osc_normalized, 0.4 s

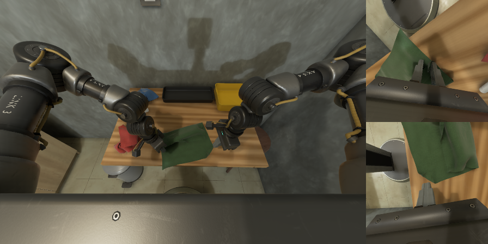R 357 -147 91, 0 21 -98, 99 15 4, 0. L 366 106 27, 0 -21 -98, 72 68 -15, 20. Base. Head 0 55. Camera 122 0 602, 57 0 -82, 0 -100 0

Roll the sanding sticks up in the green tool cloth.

[0.000, 0.000, 0.000, 0.000, 0.000, 0.000, 1.00, -0.070, 0.047, 0.050, 0.000, 0.015, 0.042, 0.28, 0.000, 0.000, 0.000, 0.000, 0.000]
